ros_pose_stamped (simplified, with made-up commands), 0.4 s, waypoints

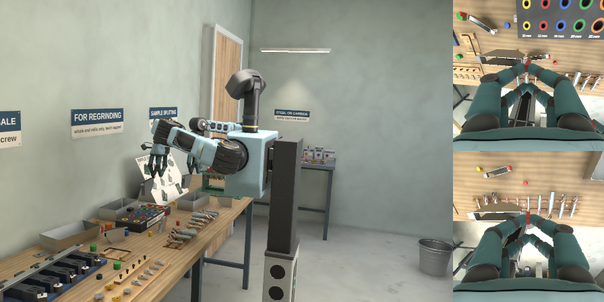R 365 -217 268, -1 12 -99, 1 -99 -12, 0, tips 18 -8 131, 19 7 131, -19 6 130, -19 -4 130. L 489 -76 266, 0 12 -99, 1 -99 -12, 0, tips 19 5 130, 19 -11 131, -19 -6 130, -19 3 130. Base. Camera -295 1441 623, 29 -95 -14, -95 -30 5
right_pose: {position: {x: 0.3653, y: -0.2168, z: 0.2684}, orientation: {x: -0.998, y: -0.003, z: 0.004, w: 0.058}}
right_gripper: {position: 0.0000}
right_thumb: {thumb_x: 0.0182, thumb_y: -0.0079, thumb_z: 0.1305}
right_index: {index_x: 0.0186, index_y: 0.0074, index_z: 0.1312}
right_middle: {middle_x: -0.0186, middle_y: 0.0055, middle_z: 0.1300}
right_ring: {ring_x: -0.0186, ring_y: -0.0040, ring_z: 0.1301}
left_pose: {position: {x: 0.4891, y: -0.0756, z: 0.2663}, orientation: {x: -0.998, y: -0.004, z: 0.001, w: 0.062}}
left_gripper: {position: 0.0000}
left_thumb: {thumb_x: 0.0187, thumb_y: 0.0047, thumb_z: 0.1295}
left_index: {index_x: 0.0186, index_y: -0.0108, index_z: 0.1306}
left_middle: {middle_x: -0.0186, middle_y: -0.0065, middle_z: 0.1304}
left_ring: {ring_x: -0.0186, ring_y: 0.0030, ring_z: 0.1303}
base: {forward: 0.0000, left: 0.0000, turn_left: 0.000}

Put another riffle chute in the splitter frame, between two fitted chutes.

right_pose: {position: {x: 0.3653, y: -0.2177, z: 0.2685}, orientation: {x: -0.998, y: -0.003, z: 0.003, w: 0.059}}
right_thumb: {thumb_x: 0.0183, thumb_y: 0.0163, thumb_z: 0.1161}
right_index: {index_x: 0.0186, index_y: -0.0295, index_z: 0.1032}
right_middle: {middle_x: -0.0186, middle_y: -0.0270, middle_z: 0.1053}
right_ring: {ring_x: -0.0186, ring_y: 0.0285, ring_z: 0.1045}
left_pose: {position: {x: 0.4892, y: -0.0762, z: 0.2666}, orientation: {x: -0.998, y: -0.005, z: 0.002, w: 0.061}}
left_thumb: {thumb_x: 0.0187, thumb_y: -0.0144, thumb_z: 0.1189}
left_index: {index_x: 0.0186, index_y: 0.0262, index_z: 0.1016}
left_middle: {middle_x: -0.0186, middle_y: 0.0275, middle_z: 0.1050}
left_ring: {ring_x: -0.0186, ring_y: -0.0302, ring_z: 0.1033}
base: {forward: -0.0006, left: -0.0524, turn_left: -0.002}
